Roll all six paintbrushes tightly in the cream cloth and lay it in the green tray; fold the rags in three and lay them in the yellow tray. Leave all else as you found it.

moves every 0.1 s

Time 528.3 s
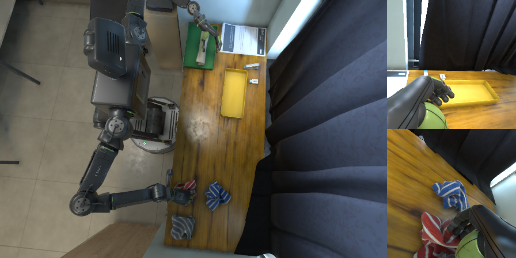C579 R487774218500600500596500473038t515520624i521574625m504574625r487574621l472576610e393700218 L523745412495564424400500507059t515490625i521416626m504416625r487416622l472414609e435696480

R500506500
R500505500
R500505500
R500505500
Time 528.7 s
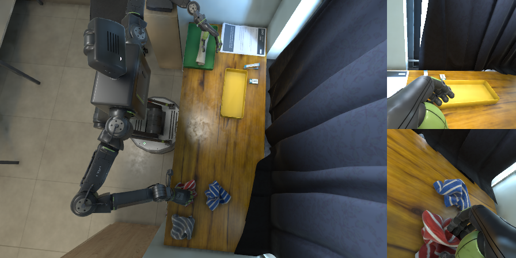C579 R487777218500600500596500473038t515520624i521574625m504574625r487574621l472576610e394700217 L523745412495564424400500507059t515490625i521416626m504416625r487416622l472414609e435696480

R500505500
R500505500
R500506500
R501505499
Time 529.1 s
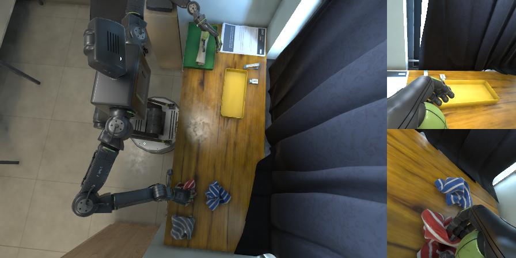C579 R487780218500600500596500473038t515520624i521574625m504574625r487574621l472576610e395700217 L523745412495564424400500507059t515490625i521416626m504416625r487416622l472414609e435696480

hold
R500500500
hold
hold
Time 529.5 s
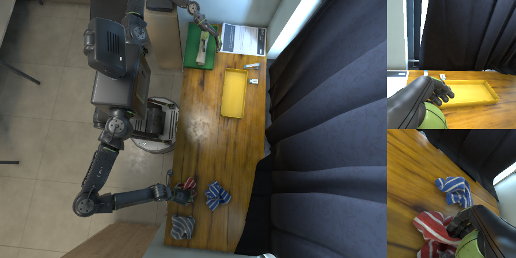C579 R487780218500600500596500473038t515520624i521574625m504574625r487574621l472576610e395700217 L523745412495564424400500507059t515490625i521416626m504416625r487416622l472414609e435696480

Rt500502500i500498500m500498500r500498500
Rt501505500m500499500r500494500l500494500
Rt501511498i500495499m500497499
Rt501513497i500493499m500496499r500495500l500494499
Rr500496500l500496500
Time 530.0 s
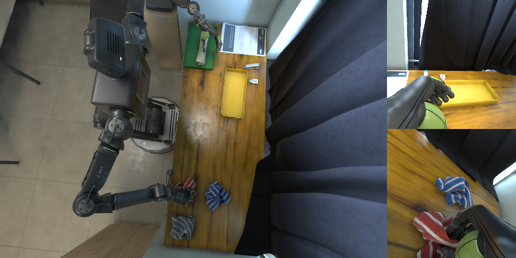C579 R487780218500600500596500473025t516530623i521568625m504570624r487569621l472570609e395700217 L523745412495564424400500507059t515490625i521416626m504416625r487416622l472414609e435696480

Rt501511497i500493499m500496499l500497500
Rt499492502i500503501m500502501r500499500l501500500
Rt499497502i500501501m500500501r500498500l500498500
Rt500501500i500499500m500499500r500497500l500498500
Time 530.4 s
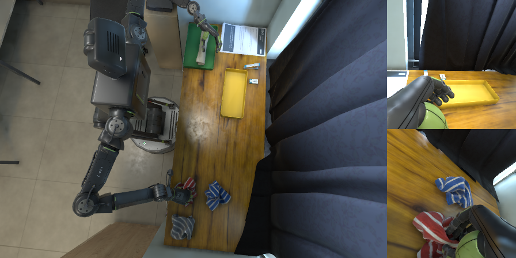C579 R487780218500600500596500473022t515531623i521567625m504569625r487566621l473568609e395700217 L523745412495564424400500507059t515490625i521416626m504416625r487416622l472414609e435696480

Rt501513497i500492498m500495499
Rt500496501i500501500m500500501r500499500l500498500
R501499500501500500500t499496502i500499501m500497501r500496500l500495500
Rt499496503m500497501r500495500l500494500
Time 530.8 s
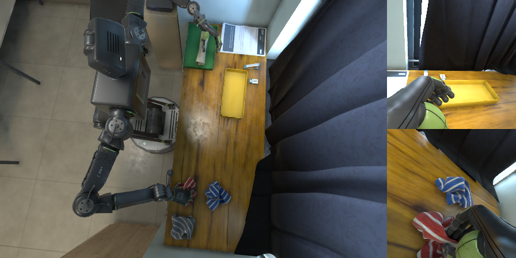C579 R487780218500600500596500473017t515533623i521564625m504567625r487563622l472564609e395700217 L523745412495564424400500507059t515490625i521416626m504416625r487416622l472414609e435696480

Ri500497501m500495500r500495500l500494500
R500500500t500503501i500496501m500495500r500496500
Rt500505500i500495500m500495500
Ri500495500m500495500
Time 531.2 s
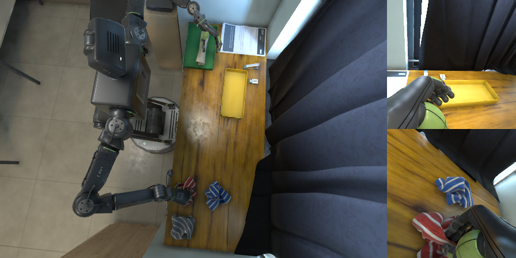C579 R487780218500600501596500473010t515535625i521559626m504560626r487557622l472558609e395700217 L523745412495564424400500507059t515490625i521416626m504416625r487416622l472414609e435696480

Rt500506498i500495498m500498499r500496500l500497500
Rt501512496i500492498m500497499r500495500l500496500
Rt502519493i499489496m500495498l500496500
Rt502518492i499490496
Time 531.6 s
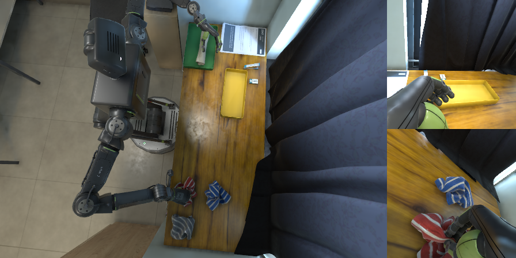C579 R487780218500600501596501473000t515542623i521555625m504556625r487553622l472555609e395700217 L523745412495564424400500507059t515490625i521416626m504416625r487416622l472414609e435696480

Rt502517493
Ri499489496m501496499r500499500l501499500
hold
Rt502517493m500496498
Ri500488496r500499500l500499500
hold
hold
Rt503517493
Ri499487495m501496498
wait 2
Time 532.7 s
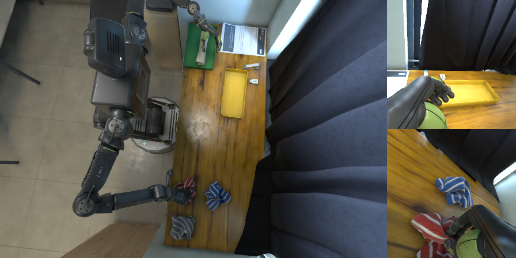C579 R487780218500600501596500473000t515543623i521555626m504555624r487550622l472552609e395700217 L523745412495564424400500507059t515490625i521416626m504416625r487416622l472414609e435696480

R501496501
R501491501
R501486501
R501483501e491502503
